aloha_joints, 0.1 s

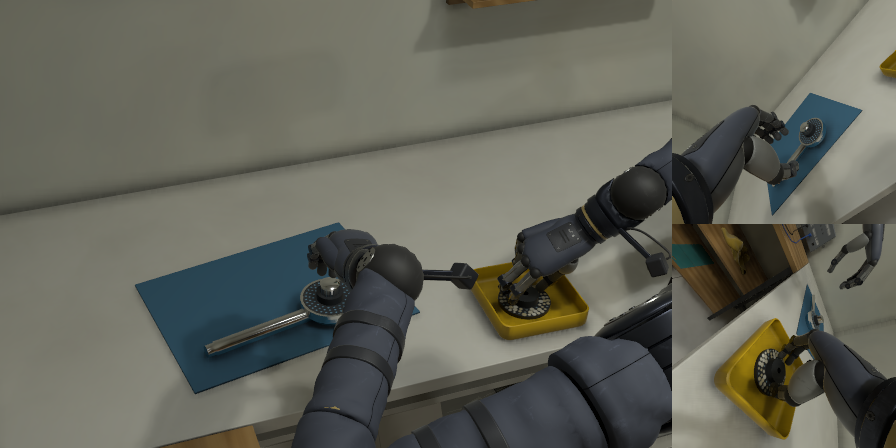R joints 87 44 -116 120 34 -30 21, 467 -60 30, 39 0 -92, 17 98 7, 39, tips 15 20 124, 24 76 125, 6 72 124, -10 43 56, -22 42 51. L joints 35 69 -42 129 36 -52 34, 519 242 140, 37 1 -93, -84 43 -33, 44, tips 15 -17 124, 21 -76 125, 4 -76 125, -13 -77 122, -28 -78 110. Torso joints 656. Base. Camera -238 804 926, 66 -47 -58, -58 -81 0
[0.609, 1.198, -0.731, 2.257, 0.626, -0.902, 0.596, 0.46, 0.015, -0.017, 0.124, 0.021, -0.076, 0.125, 0.004, -0.076, 0.125, -0.013, -0.077, 0.122, -0.028, -0.078, 0.110, 1.519, 0.763, -2.027, 2.095, 0.601, -0.517, 0.360, 0.40, 0.015, 0.020, 0.124, 0.024, 0.076, 0.125, 0.006, 0.072, 0.124, -0.010, 0.043, 0.056, -0.022, 0.042, 0.051, 0.656, 0.000, 0.000, 0.000]

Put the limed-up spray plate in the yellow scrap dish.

[0.609, 1.199, -0.731, 2.258, 0.626, -0.902, 0.596, 0.46, 0.015, -0.017, 0.124, 0.021, -0.076, 0.125, 0.004, -0.076, 0.125, -0.013, -0.077, 0.122, -0.028, -0.078, 0.109, 1.557, 0.766, -2.032, 2.111, 0.640, -0.523, 0.350, 0.49, 0.015, 0.015, 0.124, 0.024, 0.078, 0.125, 0.006, 0.077, 0.125, -0.010, 0.041, 0.062, -0.022, 0.040, 0.055, 0.656, 0.000, 0.000, 0.000]
